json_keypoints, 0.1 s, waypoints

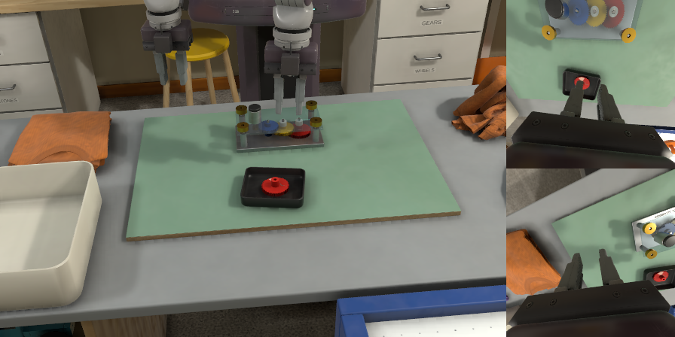R 366 -220 913, 0 1 -100, 8 100 1, 32. L 505 26 917, 14 -5 -99, 6 100 -4, 28. Base. Camera 1485 22 1493, -80 -6 -59, -4 100 -5
{"right": {"points": [365.9, -221.2, 1033.1, 363.6, -246.1, 912.8, 367.7, -194.3, 913.3]}, "left": {"points": [487.7, 32.0, 1035.7, 506.1, 49.9, 916.1, 503.1, 2.3, 918.0]}, "base": [0.0, 0.0, 0.000]}

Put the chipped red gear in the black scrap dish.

{"right": {"points": [367.6, -220.2, 1032.4, 364.5, -246.3, 912.3, 369.2, -193.5, 912.4]}, "left": {"points": [483.9, 33.4, 1038.0, 501.2, 51.7, 918.3, 498.3, 4.0, 920.1]}, "base": [0.4, -0.1, 0.000]}
